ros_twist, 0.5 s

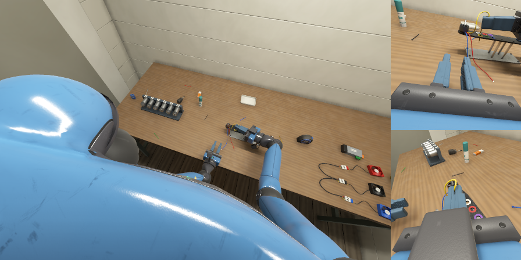R 583 -3 933, 21 95 -21, 98 -22 0, 1. L 438 61 886, 99 5 -16, 5 -100 0, 23. Base. Camera 89 30 1654, 43 23 -87, 47 -88 0

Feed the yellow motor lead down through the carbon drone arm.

right_twist: {linear: {x: 0.001, y: -0.001, z: -0.023}, angular: {x: -0.08, y: 0.04, z: 0.00}}
right_gripper: {position: 0.000}
left_twist: {linear: {x: 0.129, y: -0.141, z: -0.019}, angular: {x: 0.02, y: -0.12, z: 0.32}}
left_gripper: {position: 0.023}
cmd_vel: {linear: {x: 0.000, y: 0.000}, angular: {z: 0.000}}
